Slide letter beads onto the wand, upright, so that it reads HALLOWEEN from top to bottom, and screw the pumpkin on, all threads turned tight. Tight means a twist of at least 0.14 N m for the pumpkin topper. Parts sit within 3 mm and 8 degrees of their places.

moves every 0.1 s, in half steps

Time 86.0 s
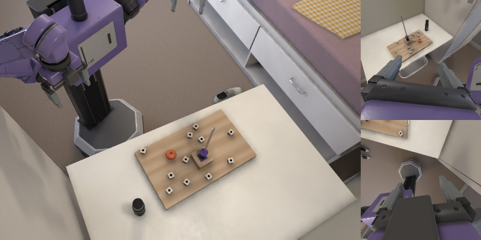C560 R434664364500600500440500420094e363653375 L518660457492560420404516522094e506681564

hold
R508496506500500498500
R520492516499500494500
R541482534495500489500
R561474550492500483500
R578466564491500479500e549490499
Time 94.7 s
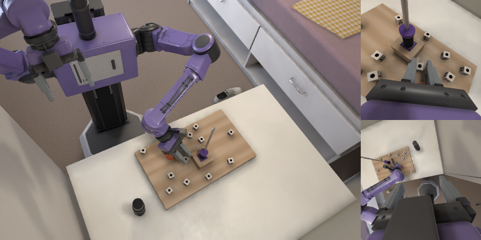C560 R442643352525592470410510457094e362644382 L527746348562569464450500414025e539679431

L500522500
L500514500
L500508500
hold
hold
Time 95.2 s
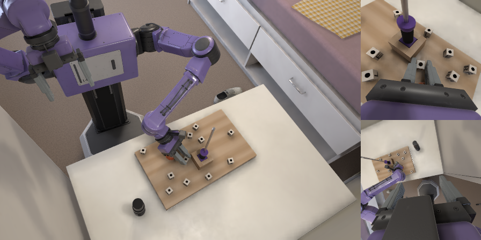C560 R442643352525592470410510457094e362644382 L527750348562569464449500414025e539680430

hold
L500500500500500500475
hold
hold
hold
L498488500
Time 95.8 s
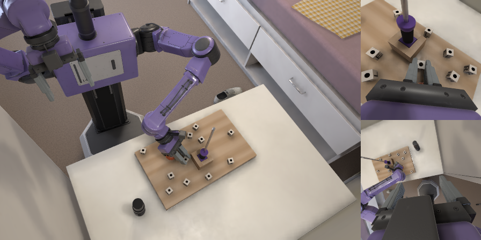C560 R442644351525592470410510457094e362644382 L527750348562569464449500414020e539680430

L498466500
L493438504500502500500
L482414510500506500500
L473398518500512500500
L470386521500516500500
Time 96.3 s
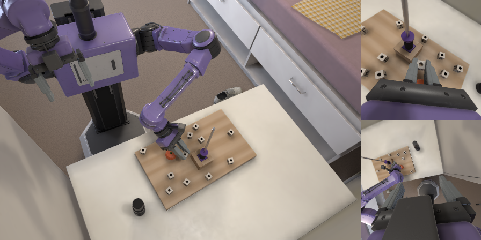C560 R442644351525592470410510457094e362644382 L524737349561569461447500415020e538674435

L475378518500520500500
L486374511500520500500
L497374505500520500500
L508372500500520500500
L514372499500520500500
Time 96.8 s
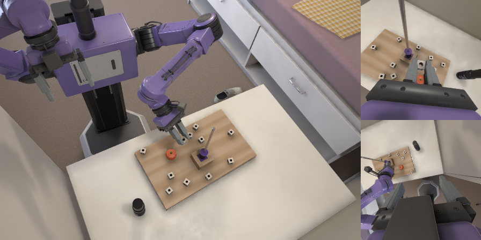C560 R442644352525592470410510457094e362644382 L521709351554569453434500425020e539666446

L516372498500520500500
L520374497500520500500
L528378496500522500500
L546390494500522500500
L568408493500524498500
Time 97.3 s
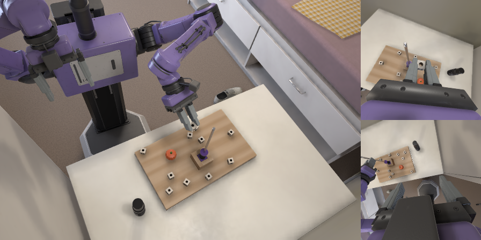C560 R442643352525592470410510457094e362644382 L527682351545570445423500436020e539662454

L583440493500522498500
L585476495500518498500
L567506497500512500500
L540520497
L516518498
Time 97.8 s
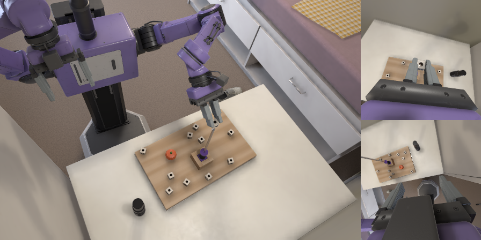C560 R442644352525592470410510457094e362644382 L542676350538570439415500447020e543666459

L502514500
L498508500
hold
hold
hold
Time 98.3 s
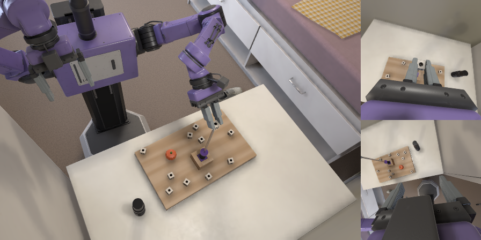C560 R442643352525592470410510457094e362644382 L543678350538570439415500447020e544667459

hold
hold
L500504498
L500512498
L500524498
L500536500
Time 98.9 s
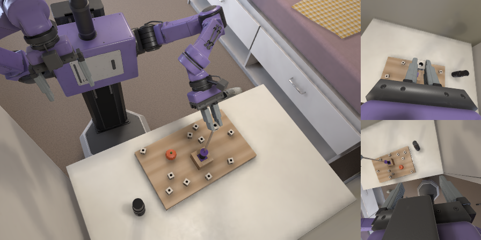C560 R442644351525592470410510457094e362644382 L543681349538570439415500447020e544668459

L500558500
L500578500
L500596500
L500600500e525546509
L500602500e522546507
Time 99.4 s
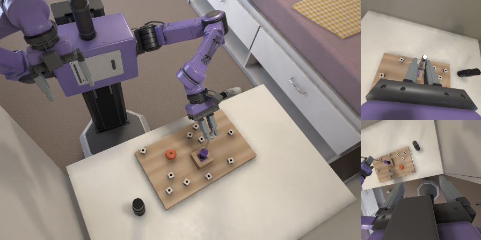C560 R442644352525592470410510457094e362644382 L543699349539570439415500447020e548674461

L500600500e520542506
L500602500
L500600500
L498596500
L498588500
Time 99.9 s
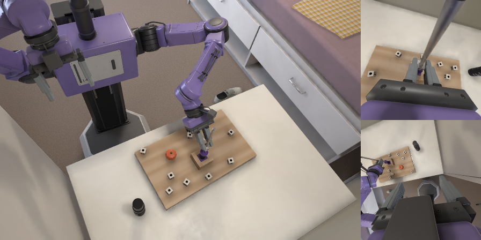C560 R442643352525592470410510457094e362644382 L543721349539570439416500447020e551682461

L500566500
L500544500
L500522500
L498512500498500500514
hold
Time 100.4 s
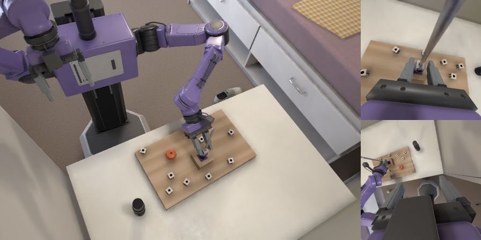C560 R442643352525592470410510457094e362644382 L543729349538569439416500446034e552686460

hold
hold
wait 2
L488498521
L474496541
L458496549500498500500
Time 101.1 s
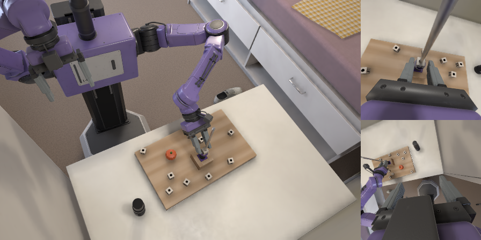C560 R442644351525592470410510457094e362644382 L541729352538569439415500447034e553686463

L447498537500492500500
L435506503502484500500
L431514469502476500500
L445520431502470500500
L467524409500466500500
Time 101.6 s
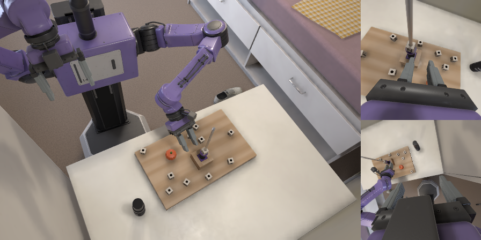C560 R442643352525592470410510457094e362644382 L528730352546569445423500436034e549680451

L491528391500466500500
L506532386500466500500
L512536391498468500500
L511540405498472500500
L508536437498482500500
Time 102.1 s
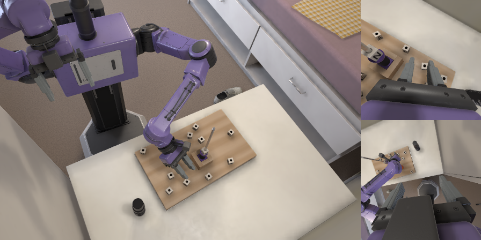C560 R442644351525592470410510457094e362644382 L528738328558570458442500419034e534681424

L506530466
L506518490
L504512499500500500500
hold
hold
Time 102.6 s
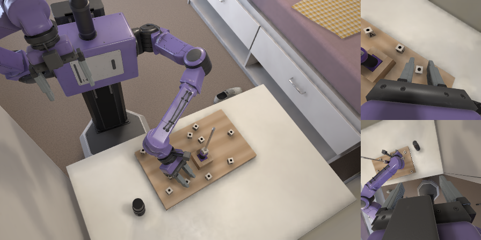C560 R442643352525592470410510457094e362644382 L529742324560570461445500416034e531684419

hold
hold
hold
hold
hold
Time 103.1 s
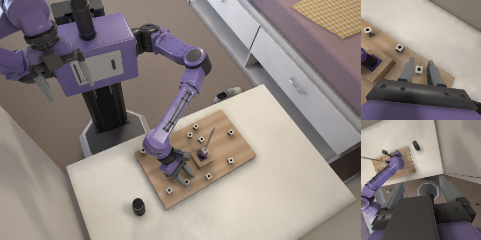C560 R442643352525592470410510457094e362644382 L529742324560570461445500416034e531684419

L500516500
L500530500
L500538502
L500534502
L500524502
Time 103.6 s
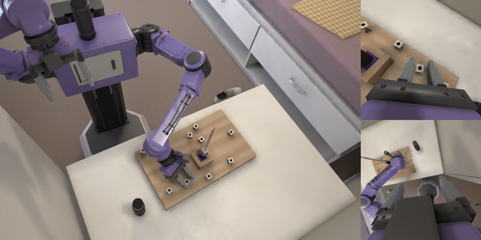C560 R442644351525592470410510457094e362644382 L529748324560570461445500416034e531687418

L500516500
hold
hold
hold
L500500500500500500466
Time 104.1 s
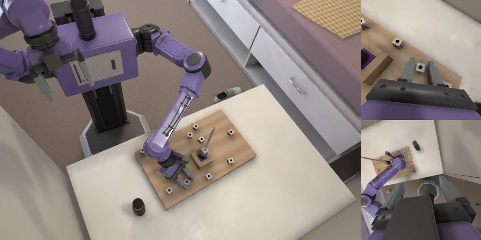C560 R442644351525592470410510457094e362644382 L529750324560570461445500416034e531688418

hold
hold
hold
L500486502
L500462502500502500500
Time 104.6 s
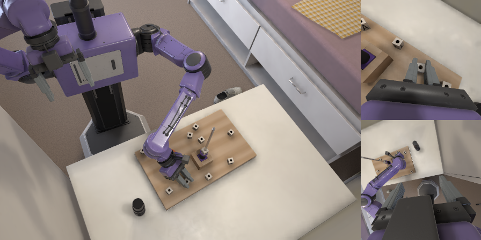C560 R442644351525592470410510457094e362644382 L529749324560570461445500416020e531688418

L501426506498504500500
L505396511500508500500
L510374518500514500500
L516366525500518500500
L516364527500520500500
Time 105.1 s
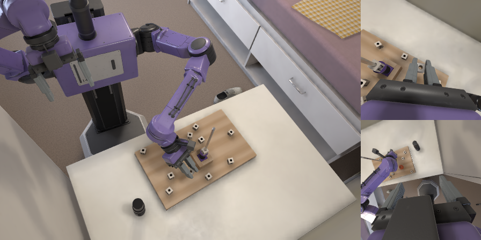C560 R442644351525592470410510457094e362644382 L531725327556569455437500422020e534678426

L517366529500520500500
L516366527500520500500
L516366527500518500500
L516366527500520500500
L517366529500520500500
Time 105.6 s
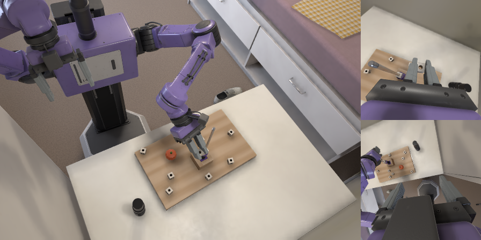C560 R442644351525592470410510457094e362644382 L534695333548570447426500433020e538669439

L523372538500522500500
L530382549500522500500
L536410559500520500500
L541448564500518500500
L535486555500512500500
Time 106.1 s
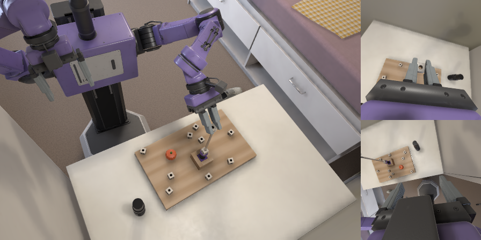C560 R442643352525592470410510457094e362644382 L541675345539569440417499445020e541665452

L525512535500508500500
L510522516
L503520503
hold
hold
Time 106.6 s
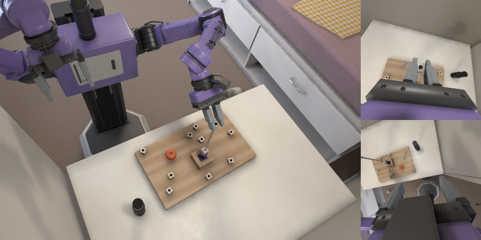C560 R442644351525592470410510457094e362644382 L543678348538569439415500447020e544669458

hold
hold
hold
hold
L500506498
L500510498
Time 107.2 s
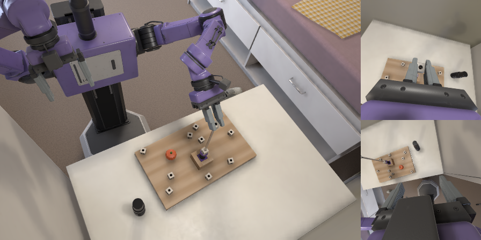C560 R442644351525592470410510457094e362644382 L543678348538569439415500447020e544669458

L500520500
L500528500
L500550500
L500570500
L500586500
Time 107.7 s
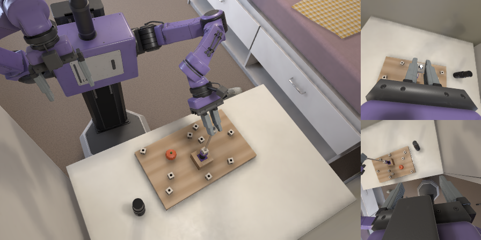C560 R442643351525592470410510457094e362644382 L544688348538569439415500447020e546672458

L500592500e520540506
L500594500e519542504
L500596500502500500500
L500596500
L498594500
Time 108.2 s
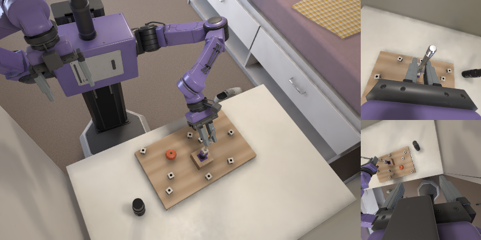C560 R442643352525592470410510457094e363644382 L544709348539569439415500447020e550680460

L500588502
L500576500
L500556500
L500538500
L498518500
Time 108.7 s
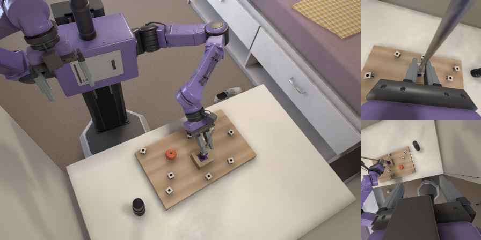C560 R442644351525592470410510457094e363644382 L544723348538570439415500447020e552685460

L500510500500500500514
hold
hold
L500500500
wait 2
L488496519
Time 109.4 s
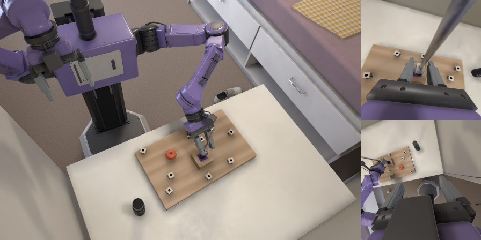C560 R442644351525592470410510457094e363644382 L544724348538570439415500447034e552686460

L478496540
L473506560500498500500
L481522570500496500500
L501548574500490500500
L519570572500488500500
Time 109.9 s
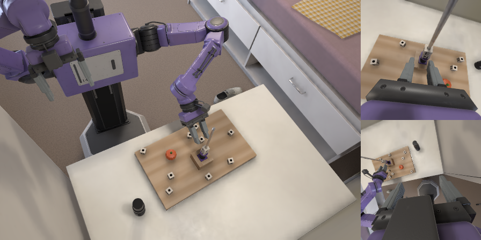C560 R442643352525592470410510457094e363644382 L540728361541569440417500444034e554688469

L527580562500486500500
L523574548500490500500
L515556529
L506536515
L501520504502498500500
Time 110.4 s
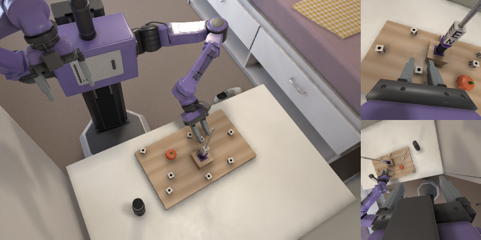C560 R442643352525592470410510457094e363644382 L544741370544569442420500439034e555696477

L500510500
L500504500
hold
hold
L500500500
hold
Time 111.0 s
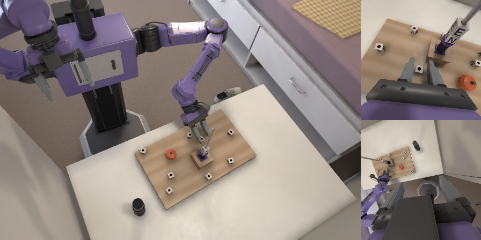C560 R442643352525592470410510457094e363644382 L544742370544569443421500439034e555696477

L500502500
L500514500500502500500
L500528500500504500500
L500536500
L500534500
L500524500
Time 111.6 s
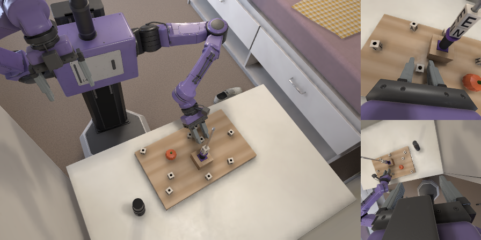C560 R442643352525592470410510457094e363644382 L544748370543569443420500440034e555697477

L500516500
L500508500
L500504500
hold
L500500500500500500466
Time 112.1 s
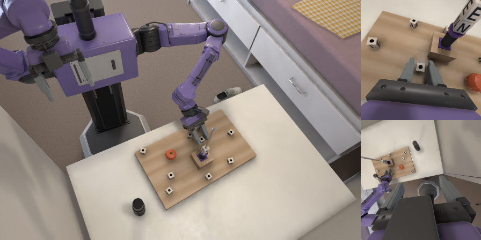C560 R442643352525592470410510457094e363644382 L544750370543569442420500440034e555698476

hold
hold
hold
L500496500
L500474500
L500446500
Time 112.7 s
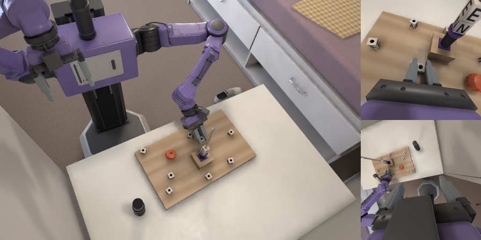C560 R442644351525592470410510457094e363644382 L544749369543569442420500440020e555697476

L499410496500502500500
L498384490
L499370486500504500500
L498364484
L498364482500504500500
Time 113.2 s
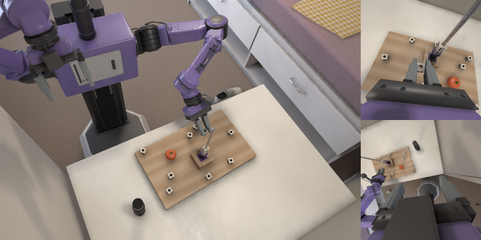C560 R442644352525592470410510457094e363644382 L544725368542569442419500442020e554691477

L498364482
L500364482500504500500e488454476
L500364482
L499366480500504500500
L499368476498504500500
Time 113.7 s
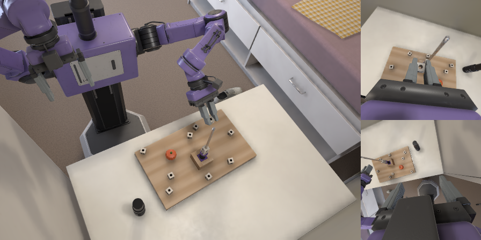C560 R442644352525592470410510457094e363644382 L544695363540570441417500444020e551680471

L497376462498504500500
L498392447500504500500
L497428433500504498500
L498468429
L500504447498502498500
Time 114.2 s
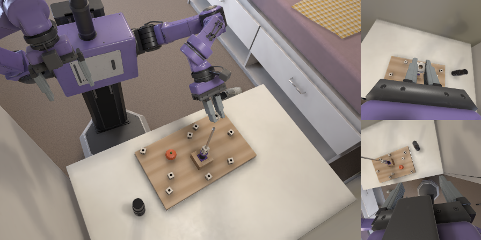C560 R442643352525592470410510457094e363644382 L543674352539570440416500446020e545669459

L502520471
L502522491
L500514500
hold
hold
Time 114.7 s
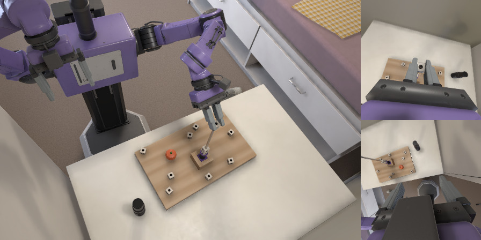C560 R442643352525592470410510457094e363644382 L544678348538569439415500447020e545669457

hold
hold
hold
L500506500
L500512500
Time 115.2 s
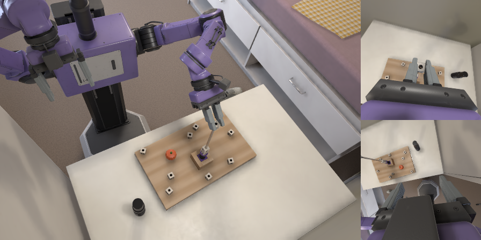C560 R442643352525592470410510457094e363644382 L544678348538569439415500447020e545669457

L500522498
L500532500
L500554500
L500576500
L500594500
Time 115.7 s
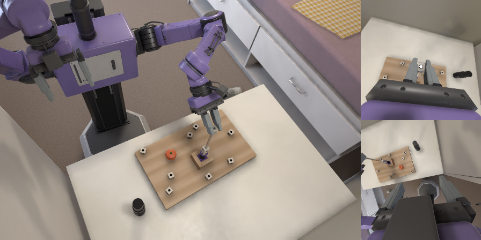C560 R442643352525592470410510457094e363644382 L544687348539569439415500447020e547673458

L500598500
L498600500
L498598500
L498594500
L500584502
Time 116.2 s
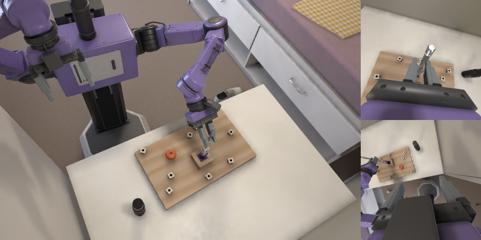C560 R442643351525592470410510457094e363644382 L543709348539569439415500447020e551681460

L500564502
L500542500
L500522500
L498510500500500500514
L498504500
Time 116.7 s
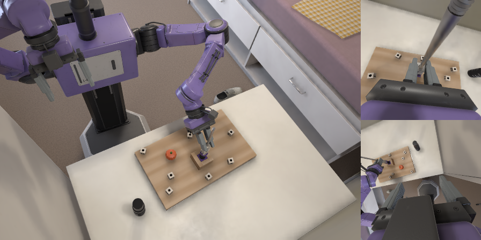C560 R442644351525592470410510457094e363644382 L544718348539569439415500447029e552684460

hold
hold
hold
hold
L488496519
L478496540502500502500
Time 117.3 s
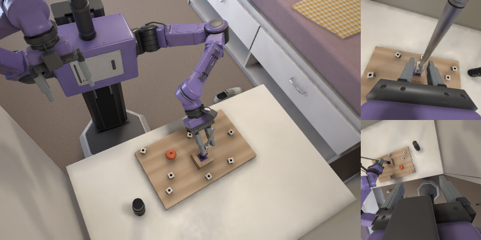C560 R442644351525592470410510457094e363644382 L542718349538569439415500447034e552684461

L470506566505494503500e509512537
L472520582508486508500
L483546596516474515500
L495566602521464520500
L502580606526458523500
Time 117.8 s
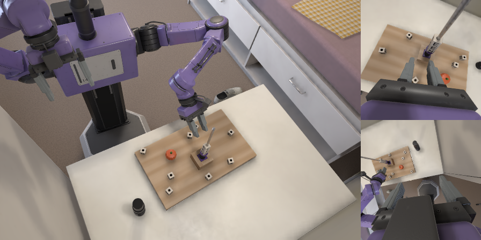C560 R442643352525592470410510457094e362643382 L538726369540578452425498434034e553687469

L501582604526458523500
L503578592523464521500
L503568573518472516500
L502552545512482509500
L499536523507490505500
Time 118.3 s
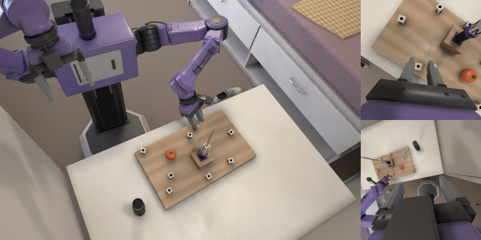C560 R442643352525592470410510457094e362644382 L539741385539588472441500419034e554692476

L499522506
L500512502
hold
hold
hold
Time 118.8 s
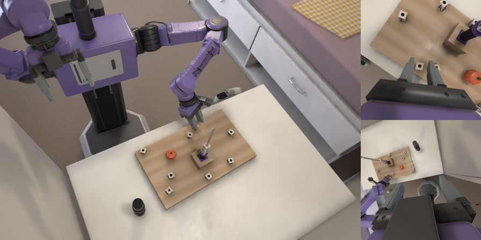C560 R442643352525592470410510457094e362643382 L539743386538588473442500418034e554693476

hold
hold
L498514500500502500500
L498530500500504500500
L500538500
L500534500
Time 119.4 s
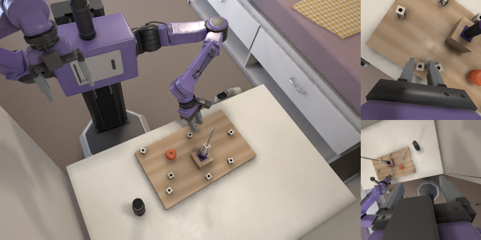C560 R442643352525592470410510457094e362643382 L539748386538588473441500419034e555694476

L500524500
L498516500
L500508500
L500504500
hold
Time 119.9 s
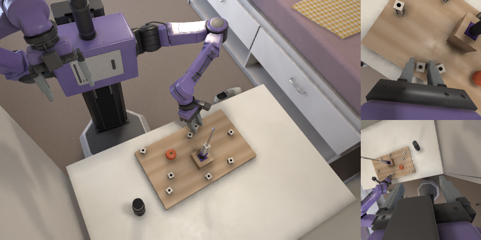C560 R442643352525592470410510457094e362643382 L539751385538588473441500419034e555695476

L500500500500500500466
hold
hold
hold
L500496500
L500478500
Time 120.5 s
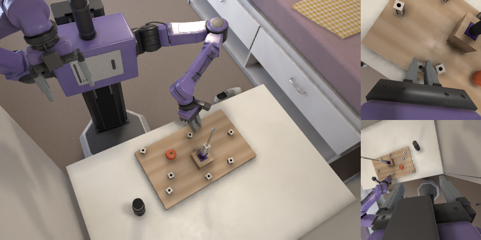C560 R442644352525592470410510457094e362643382 L539750385538588473441500419020e555695476

L500452498500502500500
L500418490500504500500
L501396479500508500500
L503382467500512500500
L505380460500514500500
